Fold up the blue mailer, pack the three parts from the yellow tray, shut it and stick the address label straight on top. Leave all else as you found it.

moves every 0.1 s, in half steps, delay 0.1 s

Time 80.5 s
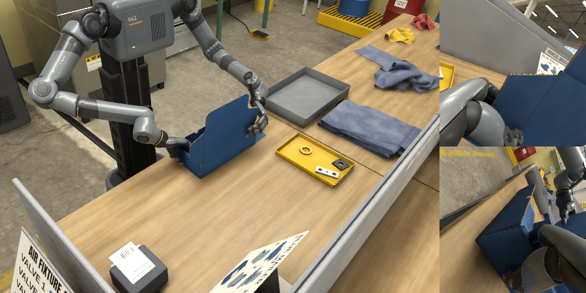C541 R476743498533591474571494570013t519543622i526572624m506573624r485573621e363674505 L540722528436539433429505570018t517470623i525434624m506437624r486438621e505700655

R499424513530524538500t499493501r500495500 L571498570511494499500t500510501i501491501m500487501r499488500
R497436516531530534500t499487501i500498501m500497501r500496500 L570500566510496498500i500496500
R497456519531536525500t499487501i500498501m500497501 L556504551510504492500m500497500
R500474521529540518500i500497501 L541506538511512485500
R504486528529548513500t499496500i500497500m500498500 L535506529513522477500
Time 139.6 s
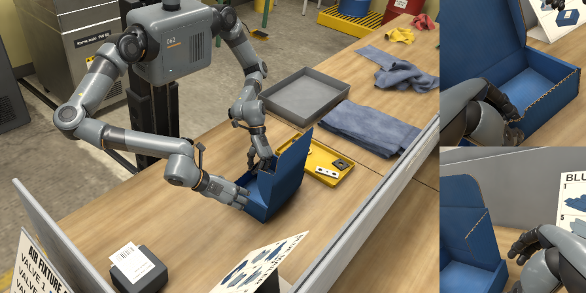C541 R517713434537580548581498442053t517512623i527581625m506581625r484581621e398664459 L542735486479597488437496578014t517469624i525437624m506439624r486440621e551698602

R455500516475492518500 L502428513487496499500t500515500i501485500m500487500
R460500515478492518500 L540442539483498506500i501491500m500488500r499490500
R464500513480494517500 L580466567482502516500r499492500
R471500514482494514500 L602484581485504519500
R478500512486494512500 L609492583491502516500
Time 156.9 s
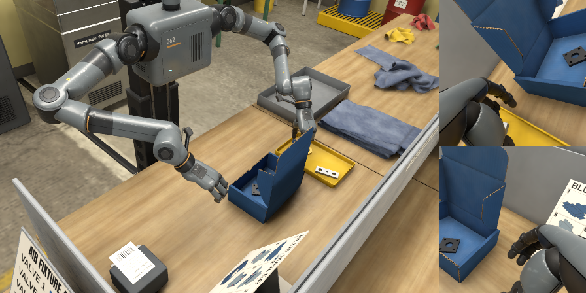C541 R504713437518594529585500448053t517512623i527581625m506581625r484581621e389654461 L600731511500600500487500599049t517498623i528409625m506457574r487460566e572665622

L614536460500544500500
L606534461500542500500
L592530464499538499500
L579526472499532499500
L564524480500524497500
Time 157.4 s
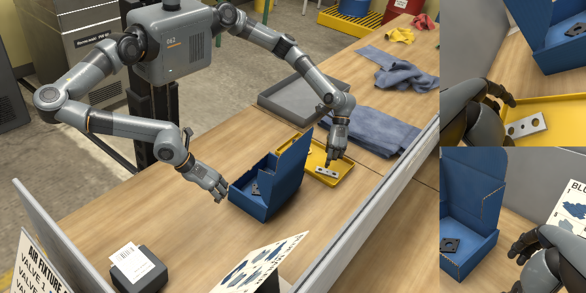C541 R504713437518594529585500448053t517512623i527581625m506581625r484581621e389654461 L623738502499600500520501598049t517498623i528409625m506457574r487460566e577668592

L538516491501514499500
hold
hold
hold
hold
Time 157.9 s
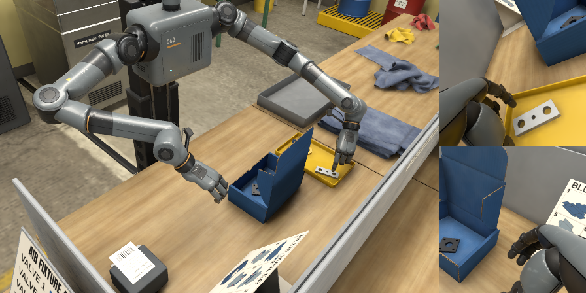C541 R504713437518594529585500448053t517512623i527581625m506581625r484581621e389654461 L627739501499600500526500597049t517498623i528409625m506457574r487460566e577667583

hold
L506504500
L504504501
hold
hold
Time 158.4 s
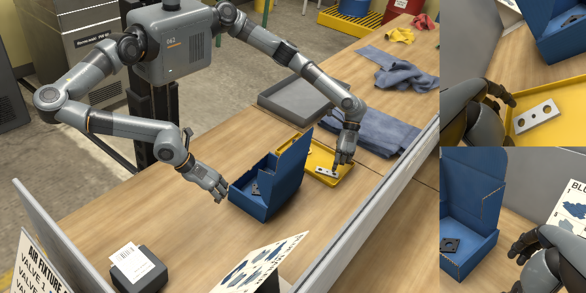C541 R504713437518594529585500448053t517512623i527581625m506581625r484581621e389654461 L627739501499600500526500597049t517498623i528409625m506457574r487460566e577667583

L501504501501502499500
L489510506511506494500t500503500i500497500
L478516512521510492500
L481520512518508492500
L490520508510504495500
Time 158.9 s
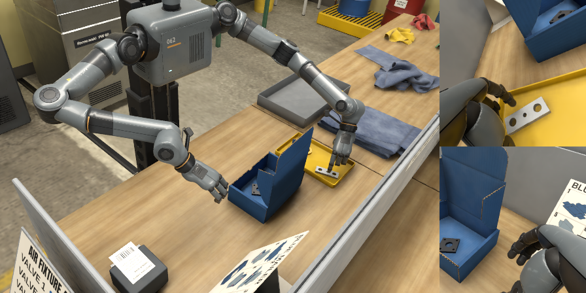C541 R504713437518594529585500448053t517512623i527581625m506581625r484581621e389654461 L624742503505599511531488594053t517501623i528407625m506457574r487460566e577667585

L497524503
L503526503
L506520505
L508514512
L511514521i500500501
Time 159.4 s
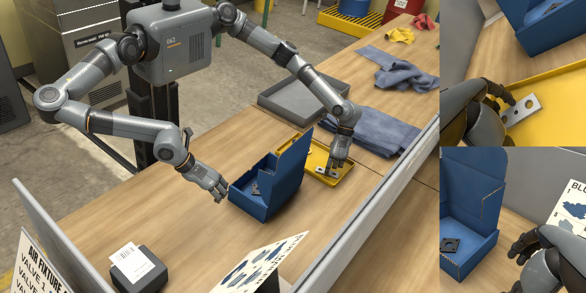C541 R503713437518594529585500448053t517512623i527581625m506581625r484581621e389654461 L623745504505599512531487594054t517501623i528405624m506457574r487460566e576669584

L513514525503500500500
L512514519i499504501
L508514512i499508501
Li499509502
Li499510502
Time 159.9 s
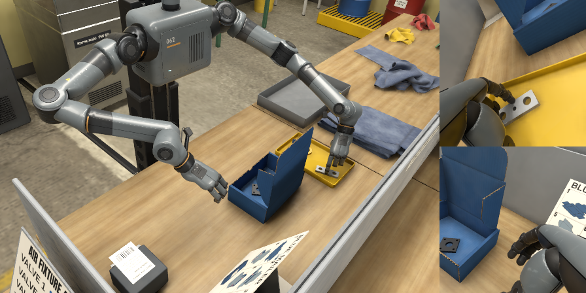C541 R503713437518594529585500448053t517512623i527581625m506581625r484581621e389654461 L624745507505599511531488594056t517501623i528402624m506457574r487460566e576669585

L505512507t500496500i499509501
L504502504t500492496i499512496
L503492500t500487488i499513491
L501490493t500488485i499512485
L498492490500500500500t500491490i499509490
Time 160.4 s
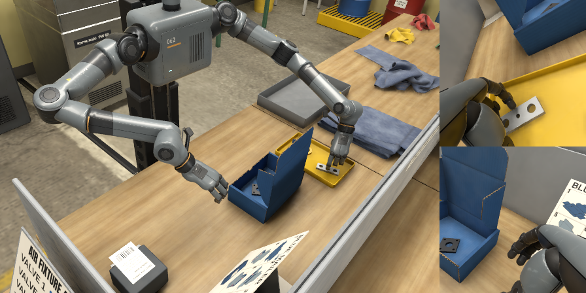C541 R504713437518594529585500448053t517512623i527581625m506581625r484581621e389654461 L625744506505599513531486594033t517487613i527419615m506457574r487460566e577668586

L495500490497500500500t500498500i500503499
L497504492496498502500t500500498i500500498
L500510494494498503500t500501500i500500499
L501510496492496503500t501494498i500506497m500500498r500500498
L500512494492496503500t500500499i500500499m500500501r500500501
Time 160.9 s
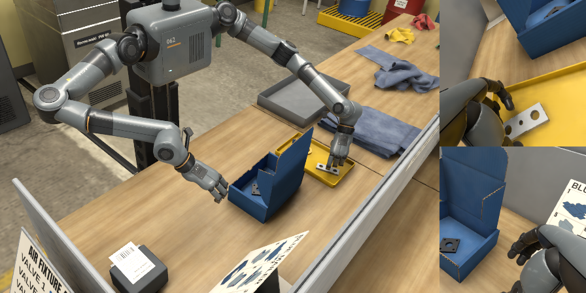C541 R504713437518594529585500448053t517512623i527581625m506581625r484581621e389654461 L623745504503600508529491595027t517484609i527424610m506457574r487460566e576669586

L500512494492496503500t501500500i500500499m500500501r500500501
L500512494492496503500t500494498i499505498m500500499r500500499
L500510494492496503500t500499499i500501500m500499500r500499500
L501510496493498505500r500500501
L501510499494498503500t500503500m500500501r500500501
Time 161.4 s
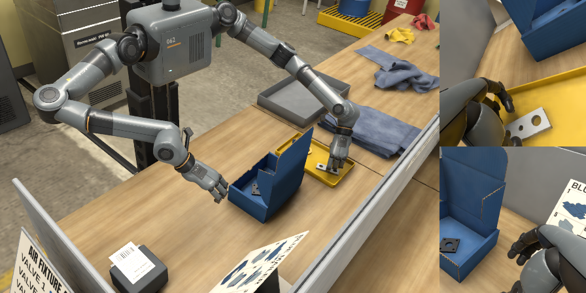C541 R504713437518594529585500448053t517512623i527581625m506581625r484581621e389654461 L622747502500600501527499596023t517481608i526426609m506456574r487459566e575671585

L501506499
hold
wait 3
L501502501
hold
L501502501
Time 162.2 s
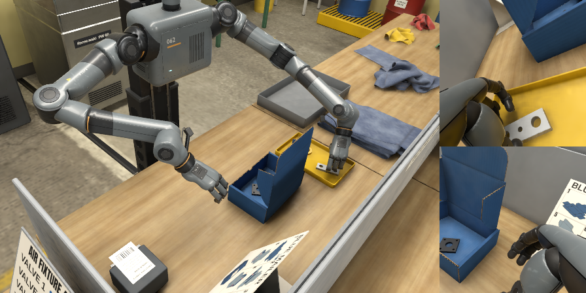C541 R504713437518594529585500448053t517512623i527581625m506581625r484581621e389654461 L622747502500600500526500597025t517482608i527425609m506456575r487460567e575672586

hold
hold
L503512503500502500500
L502520504500506500500
L502524504
L501526501
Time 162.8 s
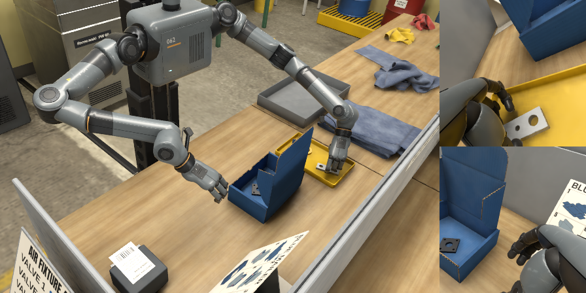C541 R504713437518594529585500448053t517512623i527581625m506581625r484581621e389654461 L622749502500600500528500596025t517482608i527425609m506456575r487460567e574672584

L503526500
L504520501
hold
Li500499500
hold
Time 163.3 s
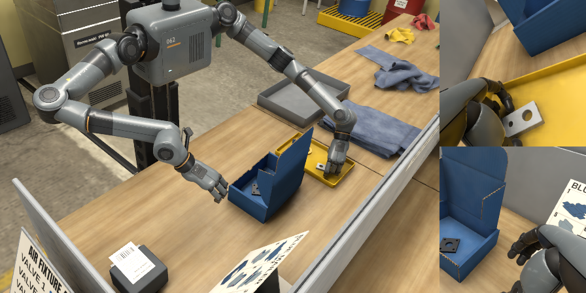C541 R504713437518594529585500448053t517512623i527581625m506581625r484581621e389654461 L622753502500600500528500596025t517482607i527425609m506456575r487460567e573673581

hold
L503508503500498500500t500495500i500504500
L504508501500496500500
L504508501500496500500i500505500
L501506501500496500500i500504500
L501506501500496500500t500498501i500504501
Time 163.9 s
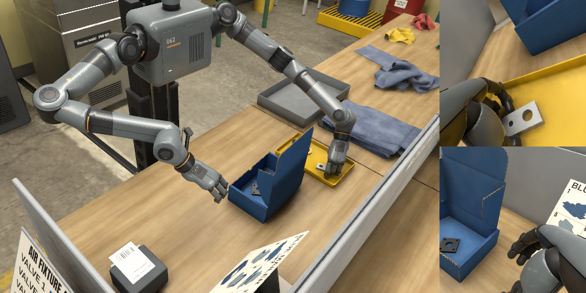C541 R504713437518594529585500448053t517512623i527581625m506581625r484581621e389654461 L622753502500600500526500597018t517478607i526431608m506456575r487460567e573674583

Li500504500
Lt500501500i500500501
L503508503t501496499i500504498m500500499r500500499
Lt501491497i499508496m500500497r500500497
Lt501488497i499511495
Lm500500497r500500497
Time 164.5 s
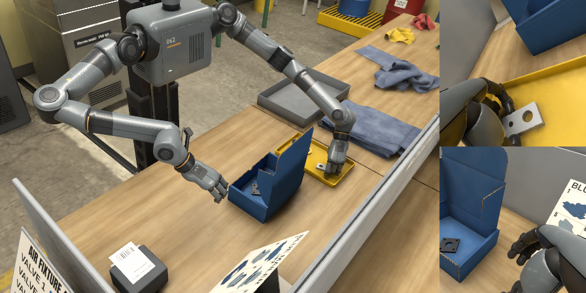C541 R504713437518594529585500448053t517512623i527581625m506581625r484581621e389654461 L622753502500600500525500597015t517476607i526433608m506456573r487460565e573674583

Lt501488497i499513495m500500497r500500497
L503504500m500500497r500500497
L503498500m500500497r500500497
L504486501t502488496m500500497r500500497
L504462501
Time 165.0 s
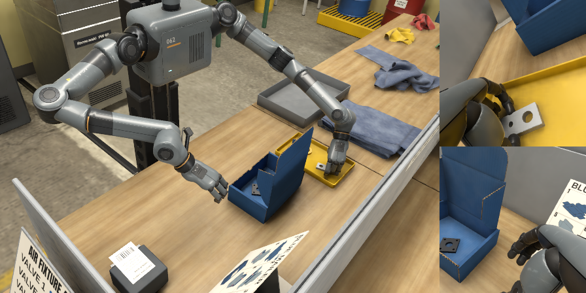C541 R504713437518594529585500448053t517512623i527581625m506581625r484581621e389654461 L622752502500600500525500597014t516476608i526433609m506456568r487460560e574673584

L500444503m500500497r500499498e519474536
L492442506500496500500
L481450512500488500500
L457460523500474500500m500499498r500499499
L432466533499464501500
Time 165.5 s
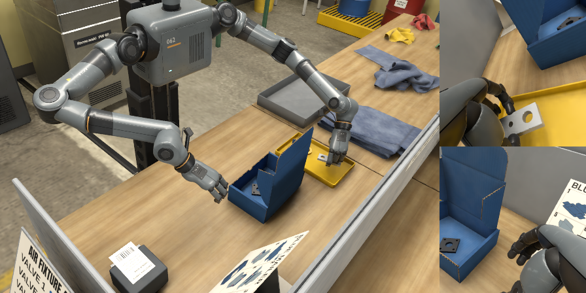C541 R504713437518594530585500448053t517512623i527581625m506581625r484581621e389654461 L619738504501600501518499598014t516475608i526433609m506456565r487459558e577667601

L408472538499456504500e481492607
L391474539499450504500e458526600
L383474537499444501500e445546585
L381476533500442500500e444554562
L389480518497450500500
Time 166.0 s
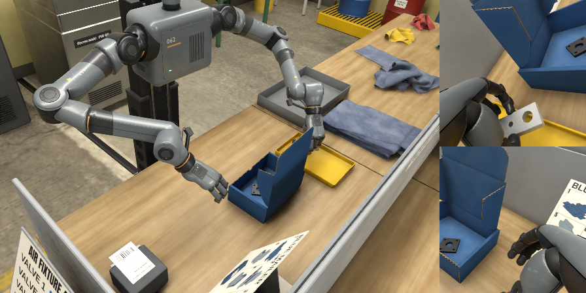C541 R504713437518594530585500448053t517512623i527581625m506581625r484581621e389654461 L591730513500600501473499596015t516475608i526433609m506455563r487458557e567673626

L405486500497462500500
L422492470500484500500
L433502437501516501500
L441506414501542501500
L444510404500556500500
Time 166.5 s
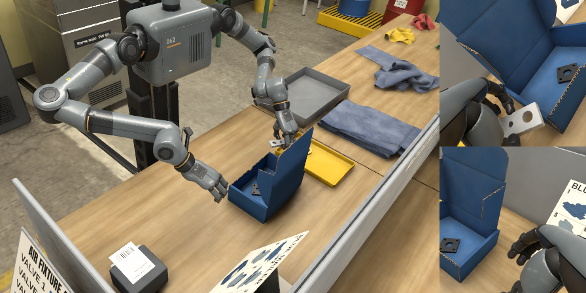C541 R504713437518594529585500448053t517512623i527581625m506581625r484581621e389654461 L568728506500600500462500592015t516475608i526433609m506455563r487458557e563683618

L458516413500548500500
L475522429500530500500
L495538446500514500500
L509560457499506501500
L516572471
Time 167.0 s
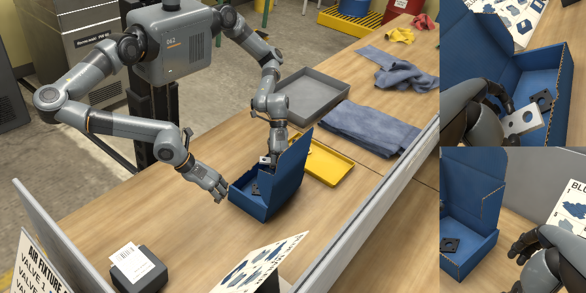C541 R504713437518594529585500448053t517512623i527581625m506581625r484581621e389655461 L560735486500600501491499600015t516475608i526433609m506455563r487458557e565686599

L513574485
L510562495
L504550501
L503536503
L501526501
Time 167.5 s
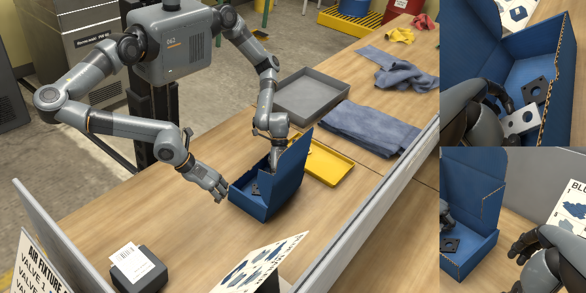C541 R504713437518594529585500448053t517512623i527581625m506581625r484581621e389655461 L562750482499600500491500600015t516475608i526433609m506455563r487458557e562690596

L501518501
hold
hold
hold
hold
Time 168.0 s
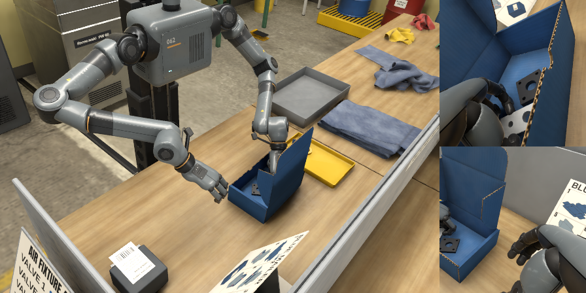C541 R504713437518594529585500448053t517512623i527581625m506581625r484581621e389655461 L562753482500600500491500600015t516475608i526433609m506455563r487458557e561691596

hold
hold
L500500503
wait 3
L501504501
L501506501
Lt504488496i499513493r500499499
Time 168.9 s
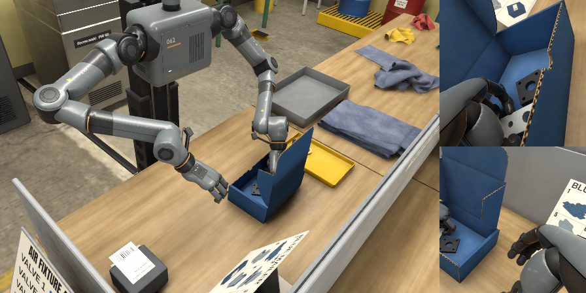C541 R504713437518594529585500448053t517512623i527581625m506581625r484581621e389655461 L562753482500600500491500600015t516475608i526433609m506455563r487458557e561691596

L501504501
hold
hold
Lt502491497i499510495
L501502501t501497499i500504499
L501498501t500501500i500499500
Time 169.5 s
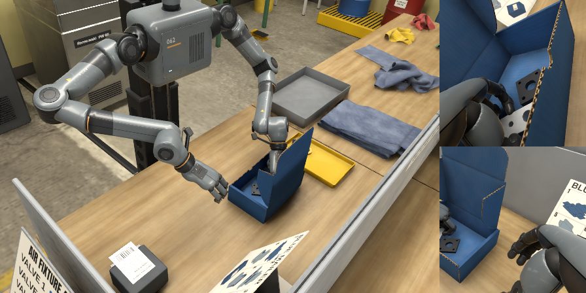C541 R504713437518594529585500448053t517512623i527581625m506581625r484581621e389655461 L562753482500600500491500600015t518476608i526433609m506455563r486457556e561691596

L501496501t500502500i500499500
L501490501t500502500i500499500
L501482501t500503500i500498500
L500464503500504500500t500506501i501494499m500500502r500501502
L497446506500508500500t500510503i501489502m500501506r500501505
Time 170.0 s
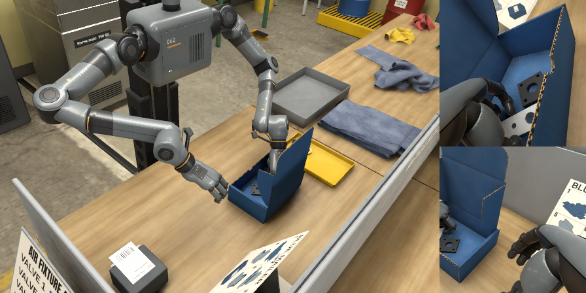C541 R504713437518594529585500448053t517512623i527581625m506581625r484581621e389655461 L562750482500600500492500600020t517479608i526430609m506455563r486457556e562690597

L494424519500506500500t500514510i501485510m500502507r500501505e525470512
L490410534t500510509i501490510m500501507r500501505e525468526
L497424557500492500500i500495506m500500505r500501505e513476545
L511452575500480500500m500499504r500501504e500486562
L533476589501460501500r500501503
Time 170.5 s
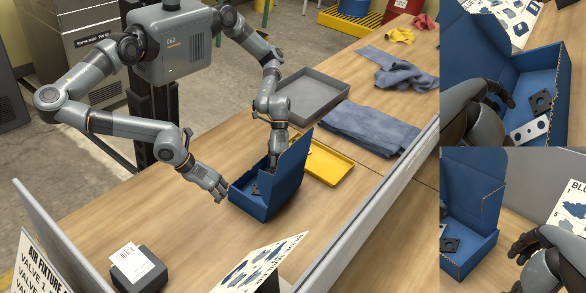C541 R504713437518594530585500448053t517512623i527581625m506581625r484581621e389654461 L561729493500600499488501599041t517493618i527415619m506456573r487459565e567682609

L551490598501444501500
L569500600501450501500
L581506598500466500500
L596516587
L607526576501500501500
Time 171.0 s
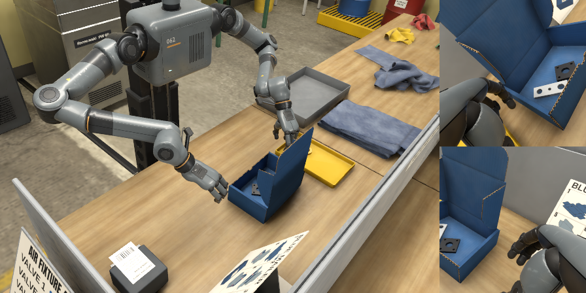C541 R504713437518594530585500448053t517512623i527581625m506581625r484581621e389654461 L577728516500600499455501589042t517493618i527415620m506456574r487460566e562675632

L614532565501506501500
L615534555500506500500
L603532547500506500500
L585526537500506500500
L549516523
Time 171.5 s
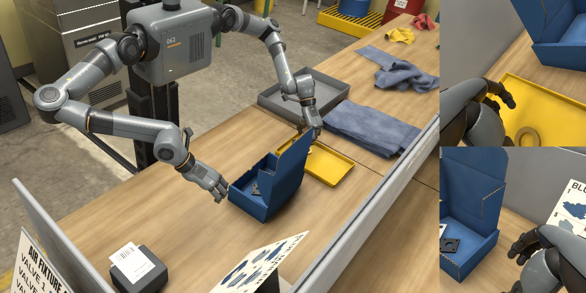C541 R504713437518594529585500448053t517512623i527581625m506581625r484581621e389654461 L605735531499600500459500591042t517493618i527415620m506456574r487460566e566664635

hold
L501502501500500497500
hold
L501502501500500500500
hold
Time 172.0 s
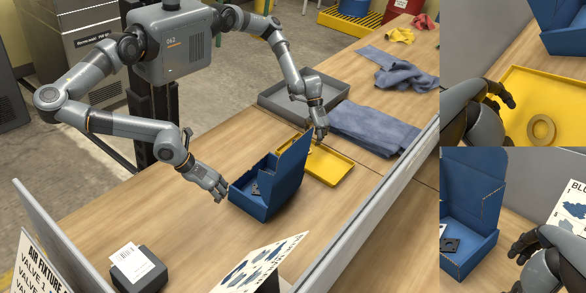C541 R504713437518594529585500448053t517512623i527581625m506581625r484581621e389654461 L609736533500600500460500592042t517493618i527415620m506456574r487460566e566663635

hold
hold
hold
L488524495
L480544490
L481548491
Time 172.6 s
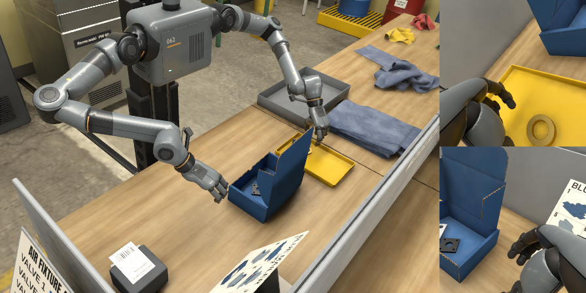C541 R504713437518594529585500448053t517512623i527581625m506581625r484581621e389654461 L607740532500600500460500592042t517493618i527415620m506456574r487460566e565667634

L491542495
L497538497
L500532500
L500526503
L503522503
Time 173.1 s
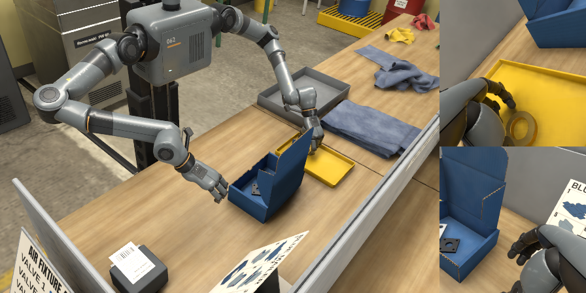C541 R504713437518594529585500448053t517512623i527581625m506581625r484581621e389654461 L605749531500600500460500592042t517493618i527415620m506456574r487460566e563673632

hold
hold
hold
L501512501t500497496i500502496
L501514501t500494493i500505493
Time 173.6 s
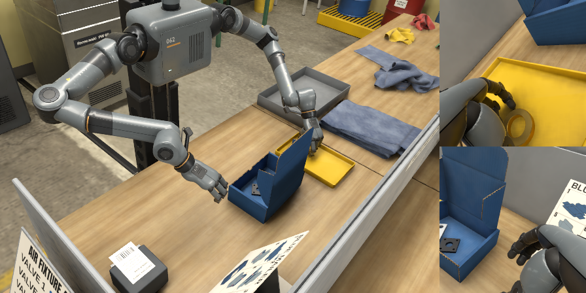C541 R503713437518594529585500448053t517512623i527581625m506581625r484581621e389654461 L605750531500600500460500592042t517494618i527415619m506456574r487460566e563673631

L503516503500498500500t500494493i500504493
L503514503499496499500t500495494i500504494
Lt500495496i500505496
L500506503t500495498i500501500
Lt500496500i499505500
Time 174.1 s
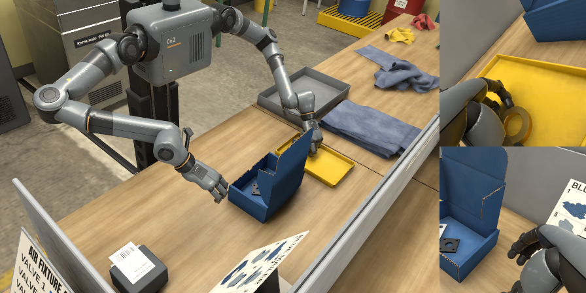C541 R504713437518594529585500448053t517512623i527581625m506581625r484581621e389654461 L605752531500600500459500591031t517486609i527421610m506456574r487460566e562675631

Lt500491500i499510498m500500497r500500497
Lt501487499i499515496
Lm500500497r500500497
Lt502487498m500500497r500500497
Lm500500497r500500497
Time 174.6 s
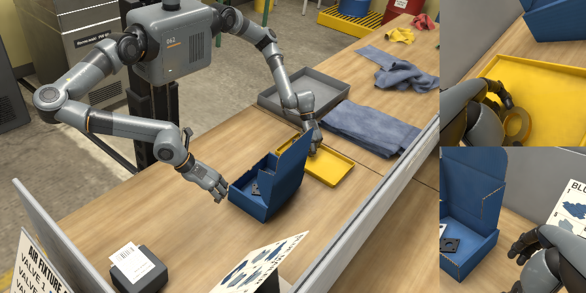C541 R504713437518594529585500448053t517512623i527581625m506581625r484581621e389654461 L605752531500600500459500591029t516485609i527422610m506456571r487460563e562675631

Lm500500497r500500497
hold
L503498500m500500497r500499497
L503490500
L503470500
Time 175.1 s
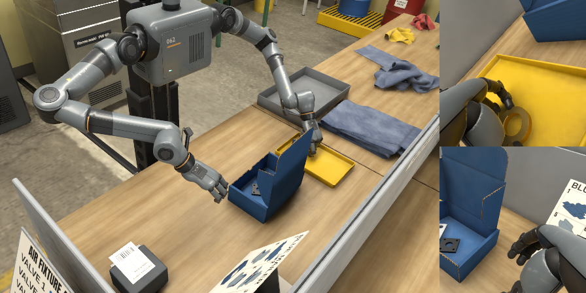C541 R504713437518594529585500448053t517512623i527581625m506581625r484581621e389654461 L605752531500600500459500591029t516485609i527422610m506456567r487459558e562675632

L501450501m500500497r500499499e515468511
L494440500e513464512
L484442497
L461446486
L431450472501498501500
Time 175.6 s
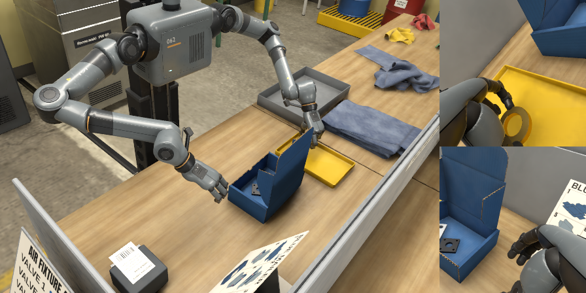C541 R504713437518594529585500448053t517512623i527581625m506581625r484581621e389654461 L601737529500600500459501591029t516485609i527422610m506456563r487458557e564667635

L406454458
L394460447500496500500
L396470438499496501500
L409482431499494501500
L418494423500492500500
